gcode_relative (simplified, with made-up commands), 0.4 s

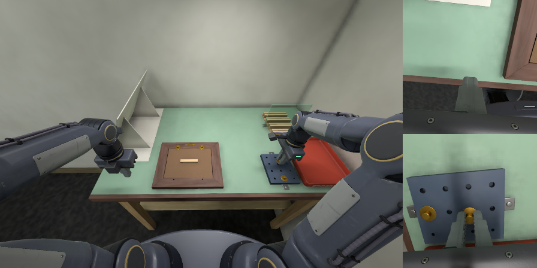R 424 -352 910, 0 0 -100, 100 1 0, 11. L 333 277 957, 0 0 -100, 1 -100 0, 0. Base. Head 0 46. Camera 53 0 1459, 70 0 -72, 0 -100 0

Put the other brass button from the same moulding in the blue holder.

T1 G91 G1 X1.3 Y0.8 Z-13.2 A-0.2 B0.0 C0.0 S0.0
T2 G91 G1 X0.0 Y0.0 Z0.0 A0.0 B0.0 C0.0 S0.4
